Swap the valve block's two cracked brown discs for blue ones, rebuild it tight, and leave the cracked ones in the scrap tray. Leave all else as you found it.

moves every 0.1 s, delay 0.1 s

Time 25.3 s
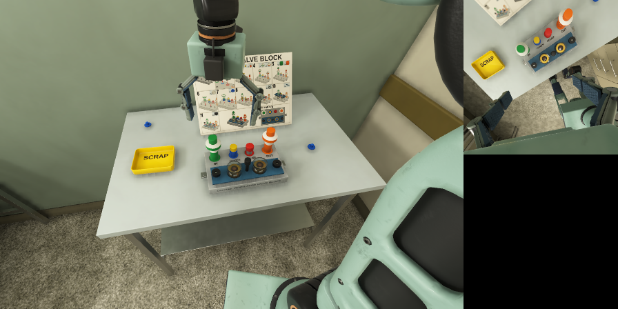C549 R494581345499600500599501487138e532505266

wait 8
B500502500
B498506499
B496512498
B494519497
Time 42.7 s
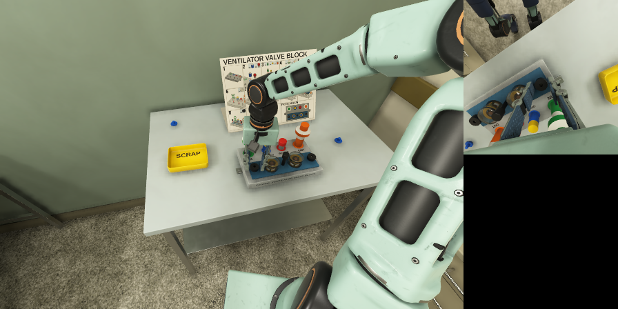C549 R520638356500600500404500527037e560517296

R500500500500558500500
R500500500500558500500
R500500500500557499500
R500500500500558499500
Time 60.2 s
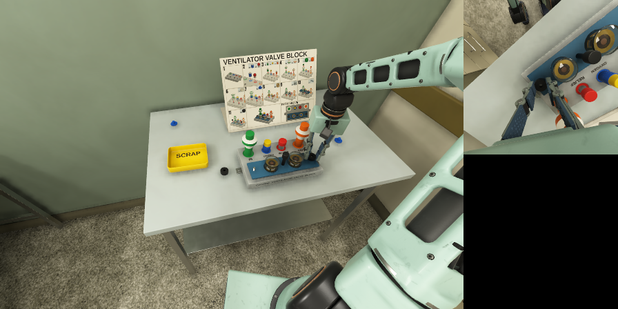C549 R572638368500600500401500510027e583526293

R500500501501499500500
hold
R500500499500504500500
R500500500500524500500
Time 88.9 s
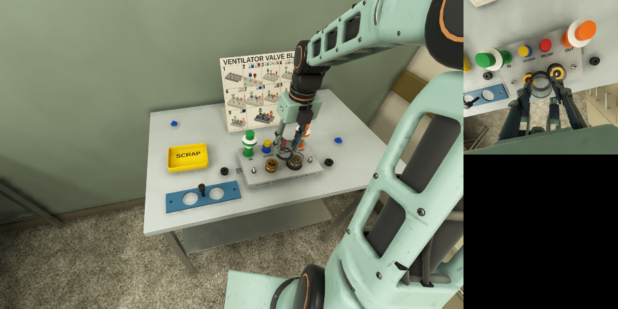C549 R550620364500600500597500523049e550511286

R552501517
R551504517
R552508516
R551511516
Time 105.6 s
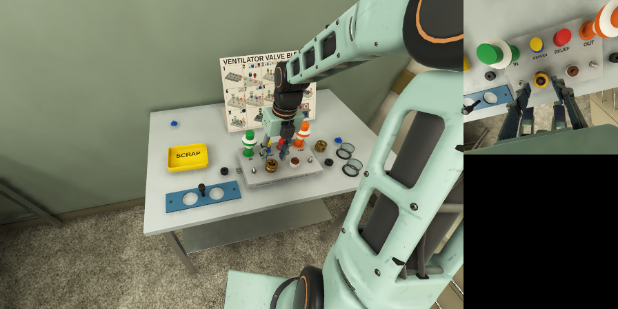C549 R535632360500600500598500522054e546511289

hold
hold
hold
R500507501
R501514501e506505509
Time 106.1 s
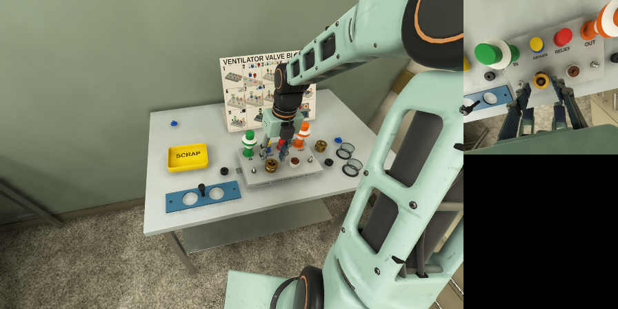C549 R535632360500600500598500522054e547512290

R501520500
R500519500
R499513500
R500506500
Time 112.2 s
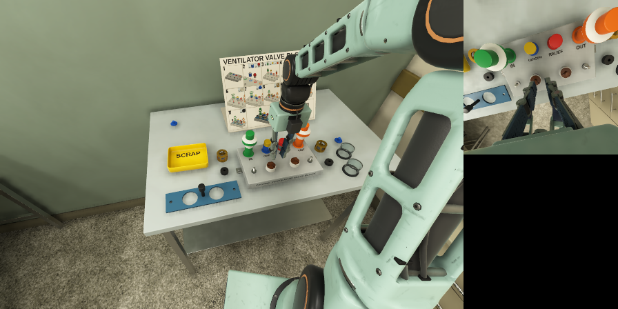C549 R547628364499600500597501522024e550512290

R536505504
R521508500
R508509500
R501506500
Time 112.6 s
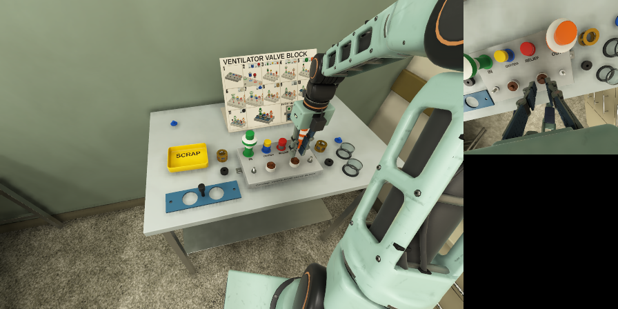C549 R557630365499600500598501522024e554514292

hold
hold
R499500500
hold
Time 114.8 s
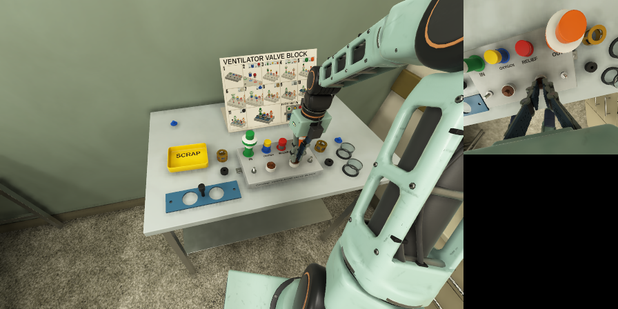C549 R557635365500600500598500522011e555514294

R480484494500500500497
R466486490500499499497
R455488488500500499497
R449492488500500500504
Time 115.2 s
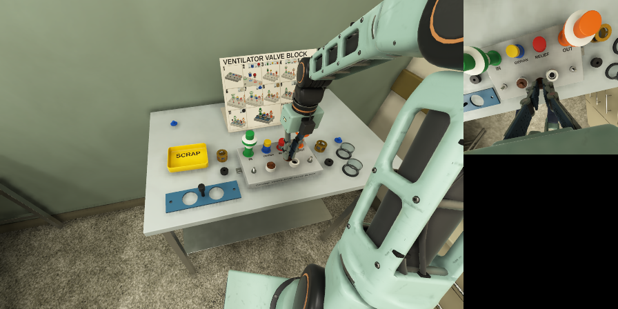C549 R541628361501600501597499522011e548511288

R447495491e488497496
R447497495
R447498498
R447499501
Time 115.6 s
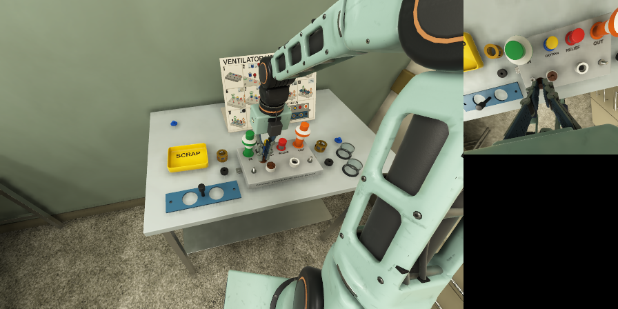C549 R518627358501600500597499523011e542510288

R447501504
R447502508
R448503512
R450504515
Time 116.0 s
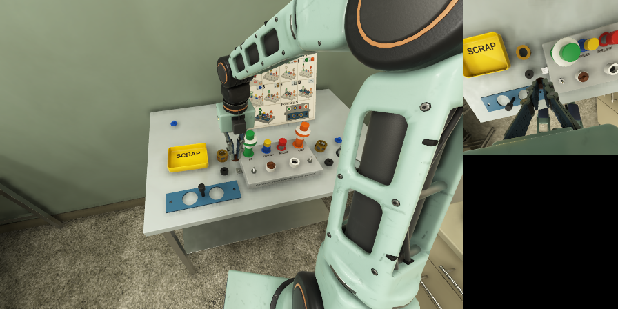C549 R495628362501600500597499523011e536514296

R452505518
R452507520
R454509522
R458511524
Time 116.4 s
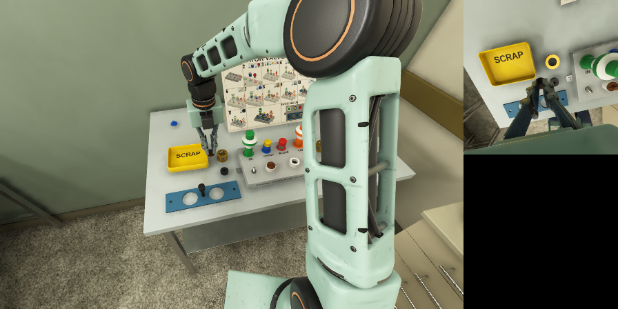C549 R474631371501600499597499523011e526523309

R464513523
R475515517
R485515510
R494511505
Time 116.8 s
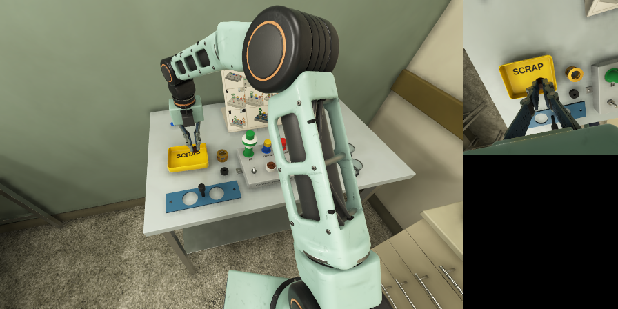C549 R465637377501600500597499523011e518533317

R499506502
R501502500
hold
hold
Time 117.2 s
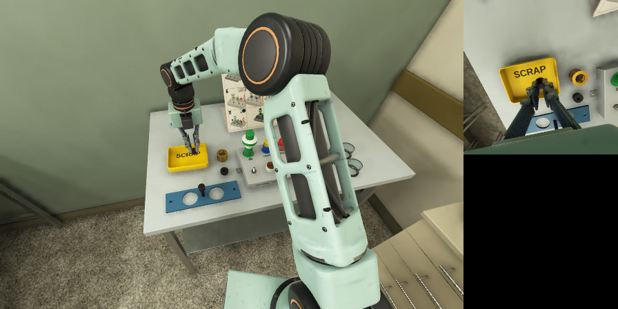C549 R465638377500600500597500523011e518533317

hold
hold
R500506500
R500513499
R500520499e501508508
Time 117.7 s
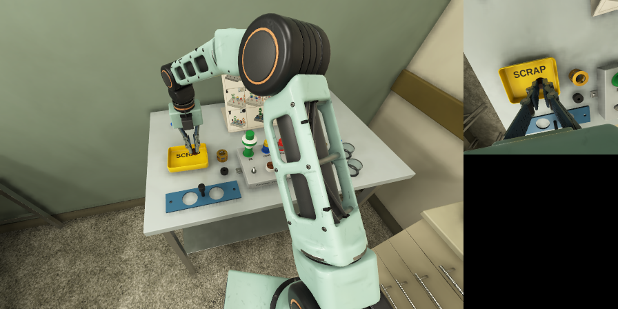C549 R465641377500600500597500523011e518534318

R500521500500501500500
R500516500
R499507500
hold
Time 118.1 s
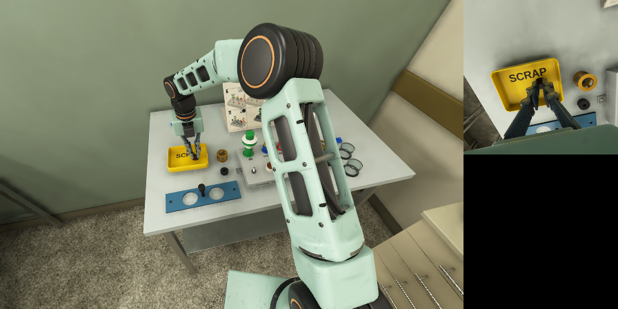C549 R465648377500600500598500522011e517537321

R500500500500500500513
hold
hold
hold
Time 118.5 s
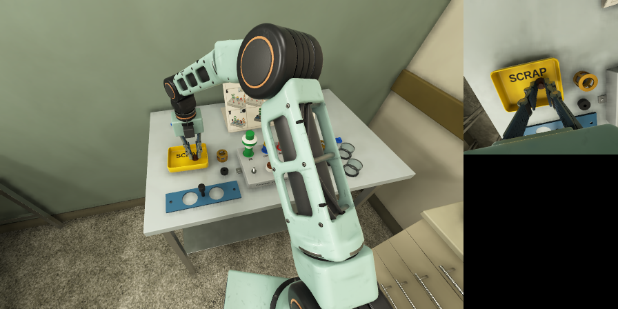C549 R465648377500600500598500522024e517537321

hold
hold
R500491500
R502482501
R512481506
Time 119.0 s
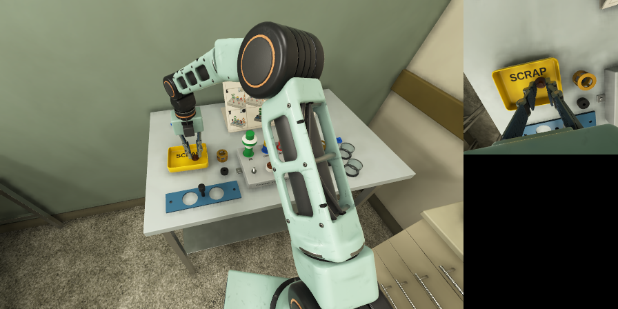C549 R465644377500600500598500522024e518535320

R524486512
R537491518
R544493521
R548494521
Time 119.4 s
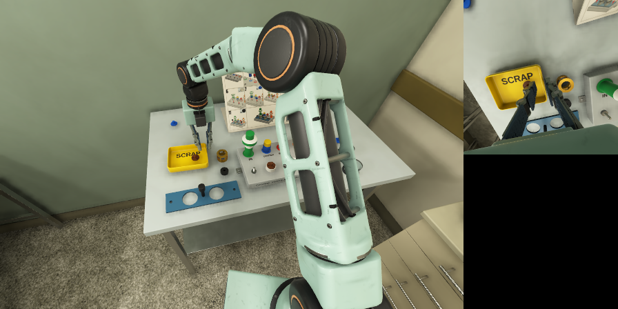C549 R482639386500600500598500522024e526533319

R550495521
R550497519
R550498518
R551498517500500500500
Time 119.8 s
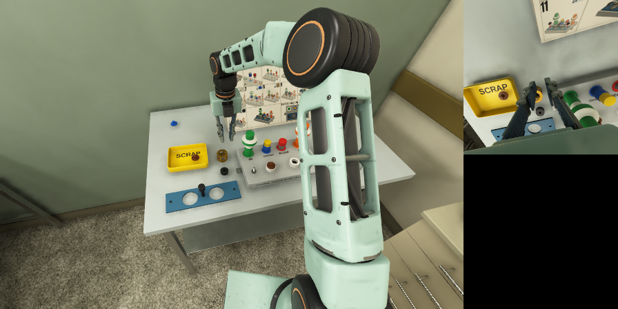C549 R500637393500600500598500522024e536533320

R552498516
R551498515
R551498513
R551499511
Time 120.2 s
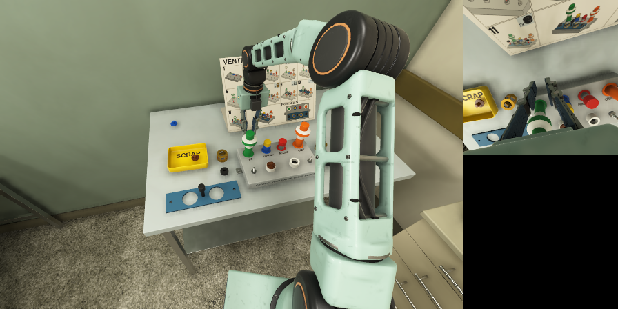C549 R526636400500600500597500522024e546534321

R552500511e525507502
R552500509
R553500508
R553500506
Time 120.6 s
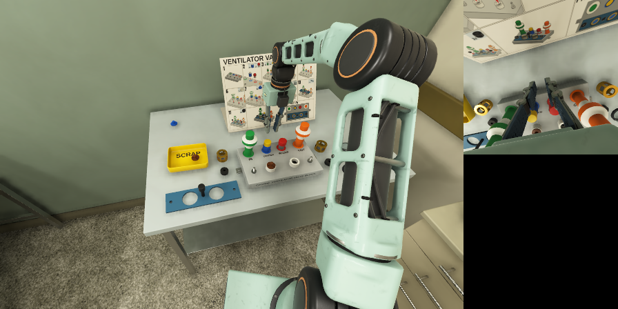C549 R548636404500600500597500522024e556537322

R553501505
R553500504
R553501503
R553502501
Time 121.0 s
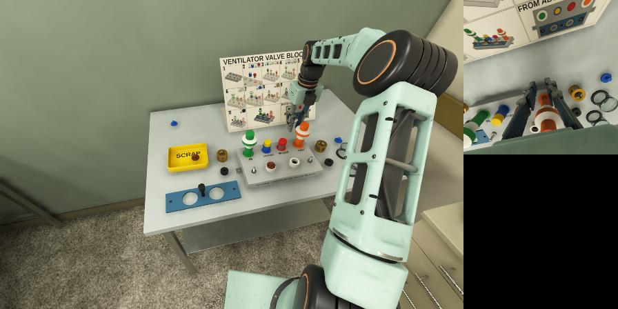C549 R568636406500600500597500522024e565541322

R553502499
R553502499
R553503497
R552504496
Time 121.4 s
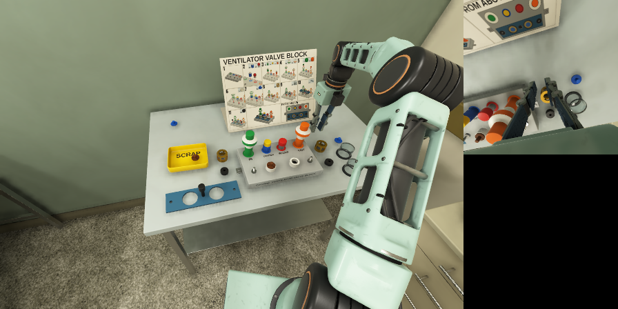C549 R592638405500600500597500522024e574547322

R551505495
R544507495
R535508496
R521509497
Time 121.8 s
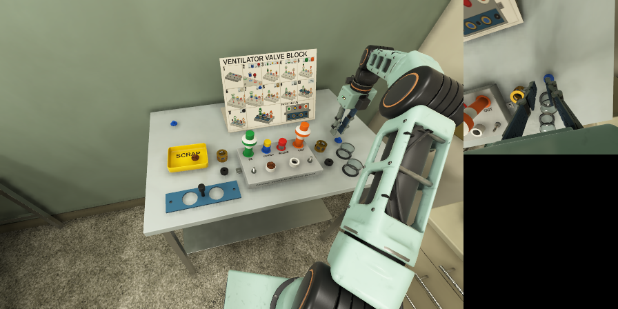C549 R611640404500600500597500522024e582555322

R509510499
hold
R500502500
hold
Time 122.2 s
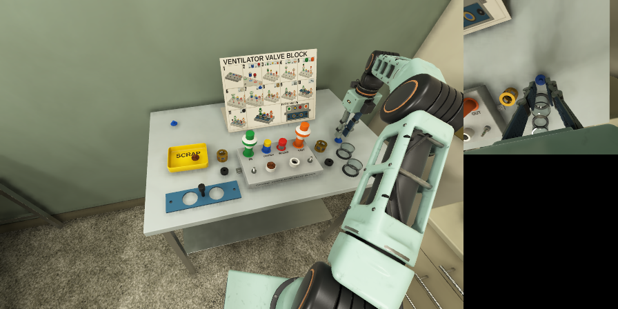C549 R613643403500600500597500522024e583556322

hold
hold
R500509500
R500518500
R499516500
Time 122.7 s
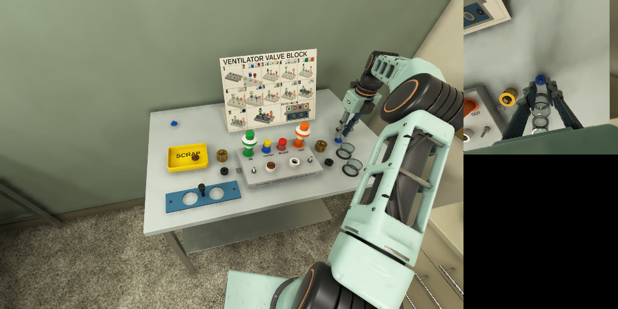C549 R613645403500600500597500522024e584558323

R500506501
R500500500
hold
hold
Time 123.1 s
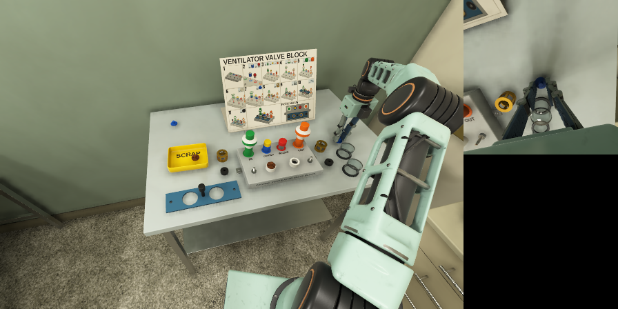C549 R613648403500600500597500522024e584558323

R500500500500500500484
hold
hold
hold
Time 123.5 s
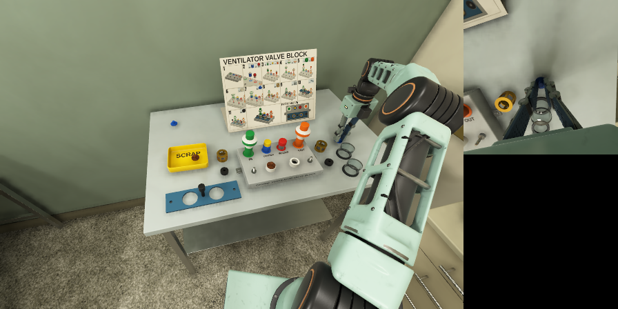C549 R613648403500600500597500522011e584558323

hold
R500500500500500500496
R500499500500500500504
R500496500
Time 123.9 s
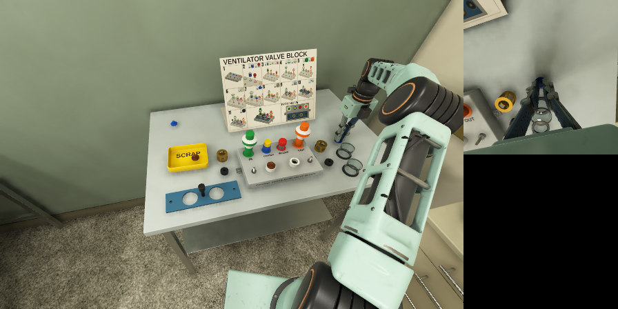C549 R613648403500600500597500522011e584558323

R499491500
R493484496e500487493
R485478490
R475476483
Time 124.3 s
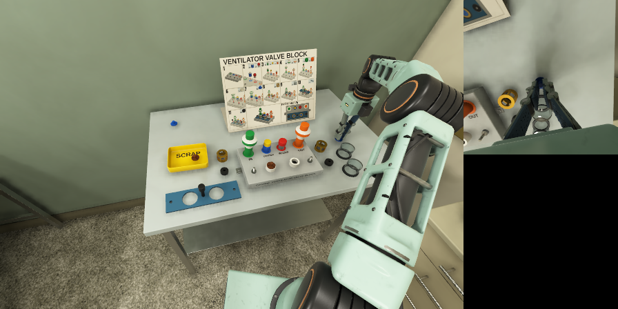C549 R611643402500600500597500522011e583552320

R466478478
R461482474
R460484473
R460486473
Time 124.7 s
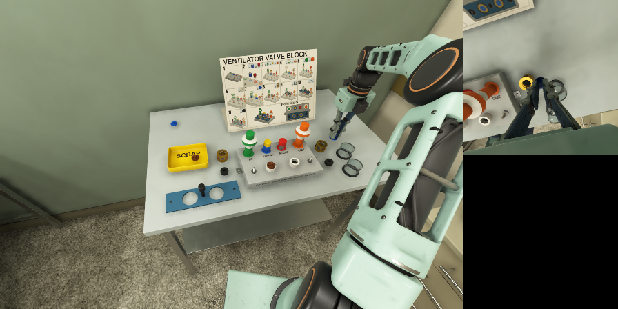C549 R596635392501600501598499522011e576534310

R460488473
R459491473
R459492473
R458494473
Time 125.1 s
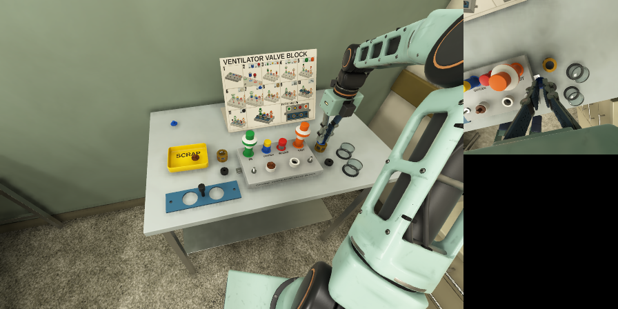C549 R579630380501600500598499522011e567522300

R459496473
R463501475
R467505478
R477510485
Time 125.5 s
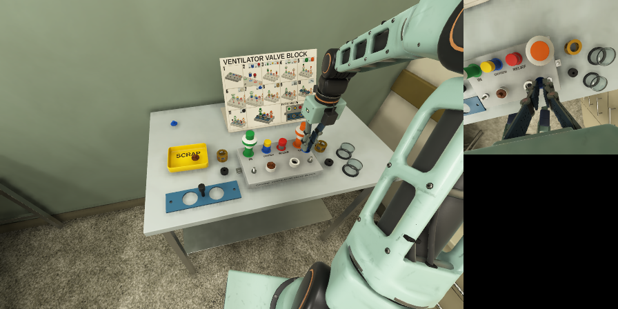C549 R562629369501600500598499522011e559515292

R487513491
R495511497
R498507499
hold
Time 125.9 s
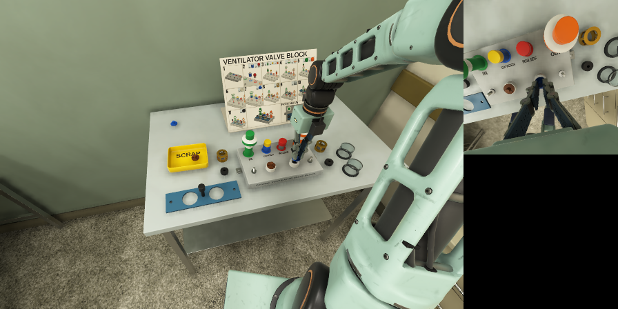C549 R557634365500600500598500522011e558515293

hold
hold
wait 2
R501501500
R501503500
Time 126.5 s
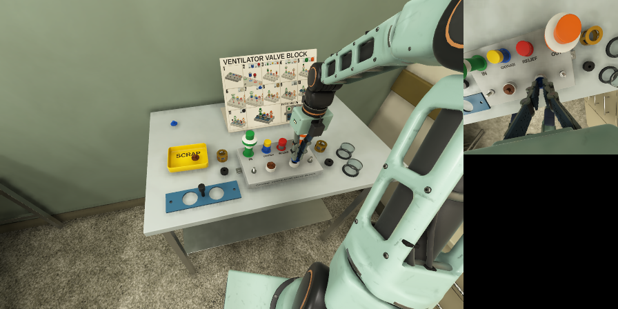C549 R557634365500600500598500522011e558515293

R501506499
R500508499
R500506500
R500503501
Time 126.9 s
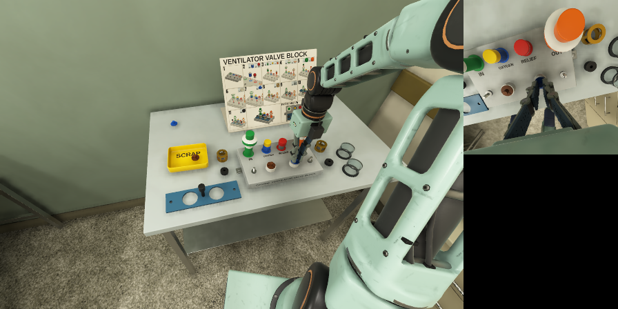C549 R557637365500600500598500522011e559516294

hold
hold
R500500500500499500513
hold
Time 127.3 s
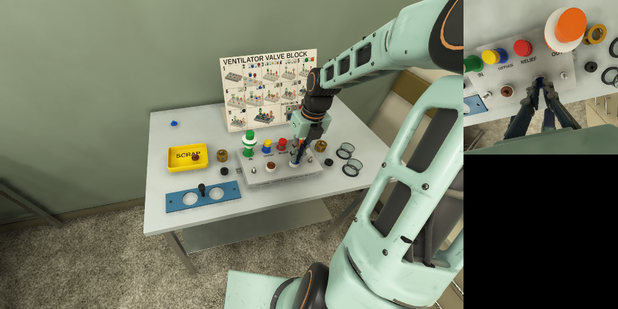C549 R557637365500600500597500522013e559516294

R500500500500500500500
hold
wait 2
R500499500
R500494500
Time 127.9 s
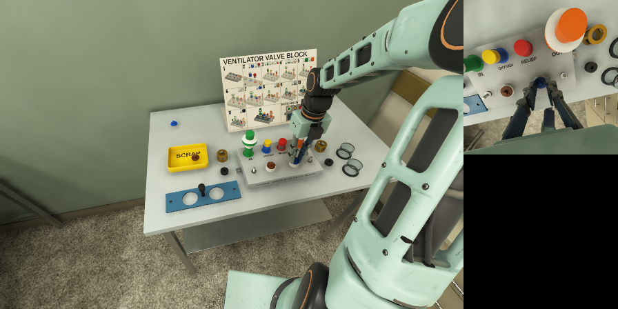C549 R557637365500600500597500522024e559516294

R498488499
R489480497
R477476495
R464480493e487491487
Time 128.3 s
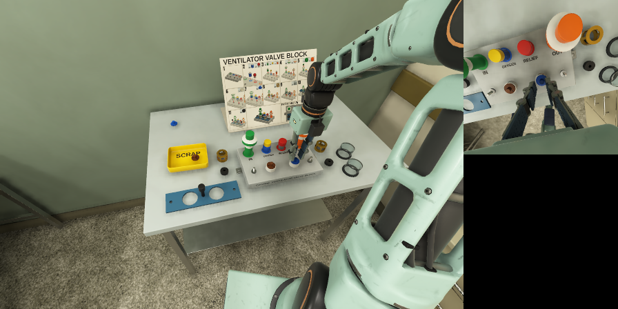C549 R554631364500600500597500522024e555513290

R457489490
R462501491
R470510494
R484513497
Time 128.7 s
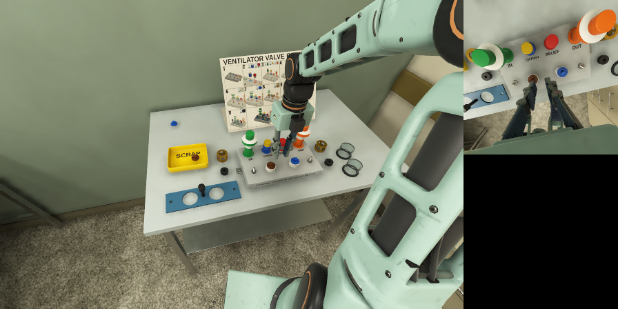C549 R537629360501600500597499522024e550511288

R495511499
R500506500
hold
hold
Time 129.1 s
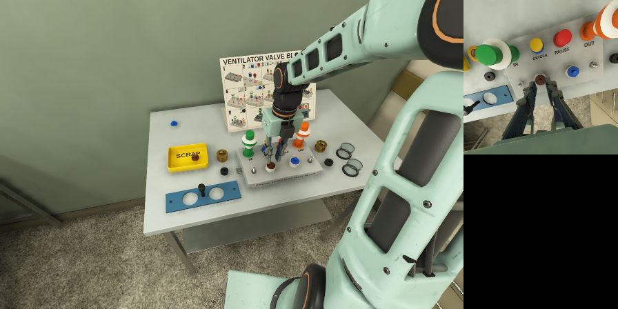C549 R535632360500600500597500522024e550512290

hold
hold
R500506500
R500511499
R500512499
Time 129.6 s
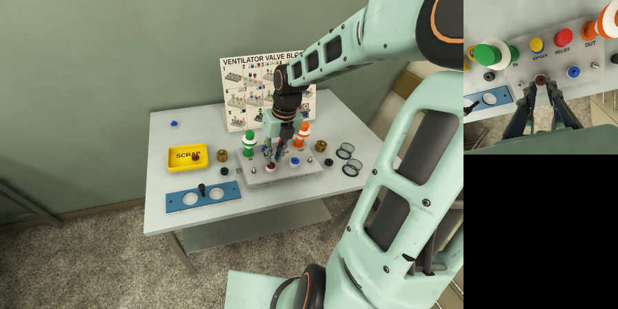C549 R535634360500600500597500522024e551513291

R499510500
R500507501
R500504501
hold
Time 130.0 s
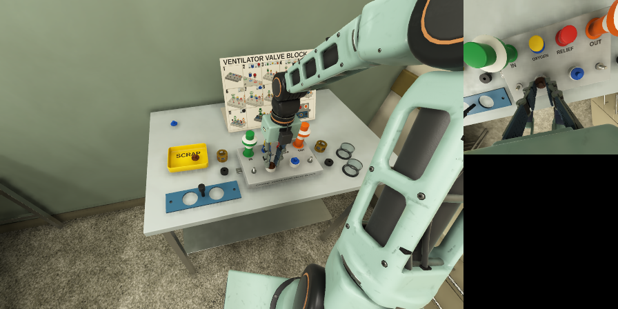C549 R535637360500600500597500522024e551513293

hold
R500500500500500500484
hold
hold
hold
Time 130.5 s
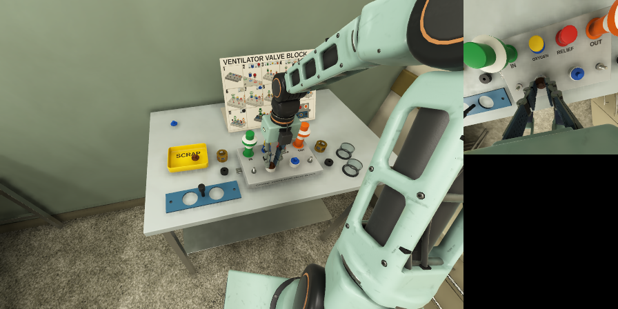C549 R535637360500600500597500522013e551514293

hold
hold
R500499500500500500497
R500495500500500500497
R499490500500500500497
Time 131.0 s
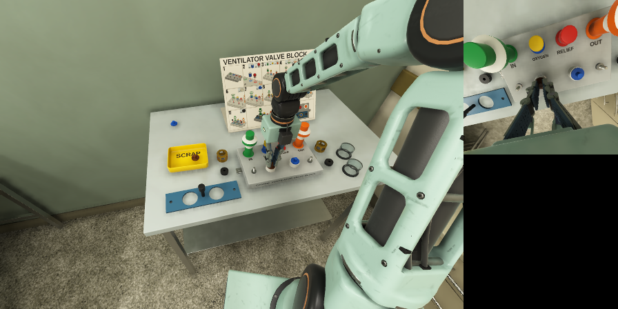C549 R535637360500600500597500522011e551513292

R489487502500500500497
R477487504500500500497
R463490507500500500497
R455493508500500500497
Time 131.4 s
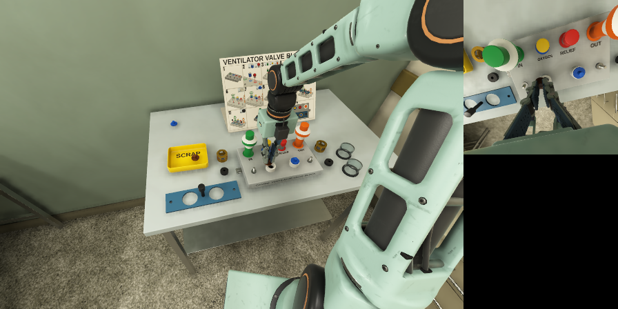C549 R528632361500600500597500522011e548513292

R450496509500500500497
R449498509500500500497
R449499510500500500497
R449500510500500501497
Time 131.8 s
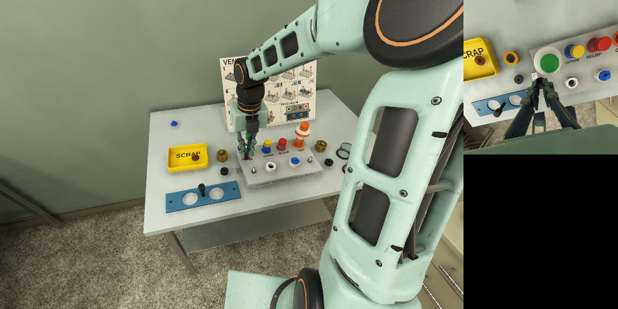C549 R507630365501600500597500523011e541516299

R449501510501500501497e484513520
R450502509501500500504
R449502509
R449503509
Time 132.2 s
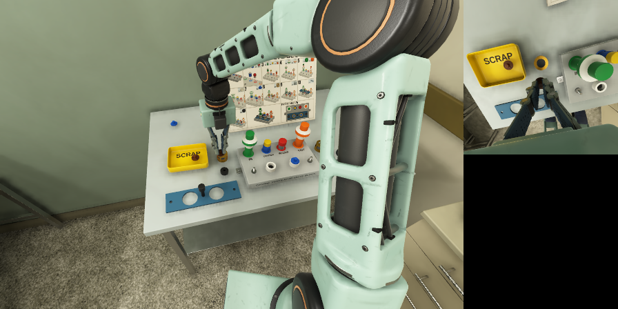C549 R485630369501600500597499523011e531522308

R450505509500500501500
R451506510
R454508509
R458509507
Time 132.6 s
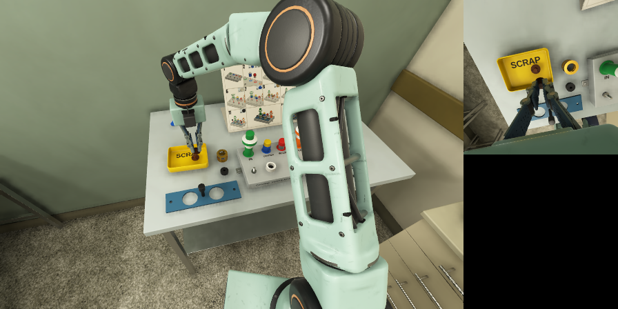C549 R463632373500600499597500523011e519532316

R469511505
R482512504
R493510502
R498506501
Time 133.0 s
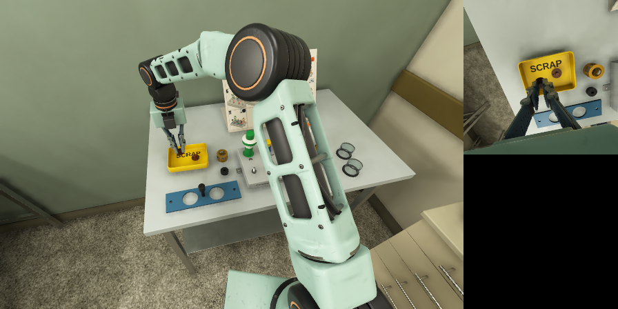C549 R452637375500600500597500523011e513538320

hold
hold
hold
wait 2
R499506500
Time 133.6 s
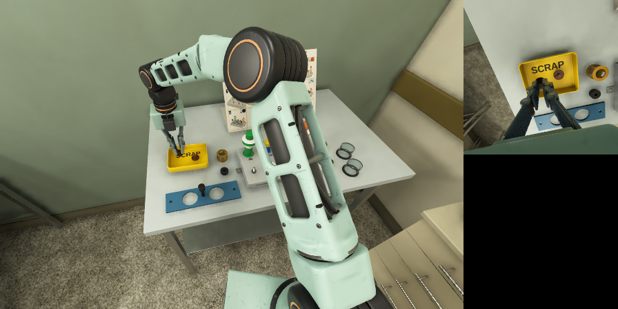C549 R451638375500600500597500523011e513538320

R499513500
R500520500
R500522500
R500516500
